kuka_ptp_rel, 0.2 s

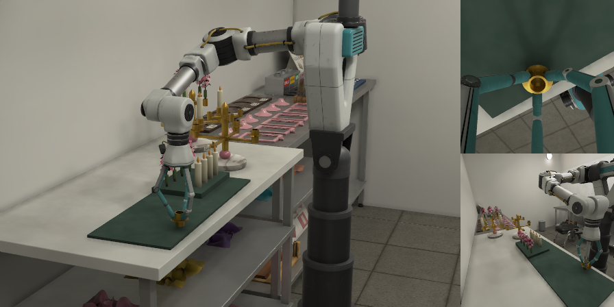R joints 85 2 -112 87 -95 68 57, 391 143 50, 0 0 -100, -87 -50 0, 23, tips 0 -17 199, 16 9 199, -16 9 199. Torso joints 484. Base. Camera -466 1800 728, 38 -89 -26, -92 -39 0

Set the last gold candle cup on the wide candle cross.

PTP_REL {A1 3.43, A2 2.36, A3 1.31, A4 3.38, A5 2.41, A6 1.52, A7 -0.11}
GRIP(9.0)
SET_torso({t1 1.8})
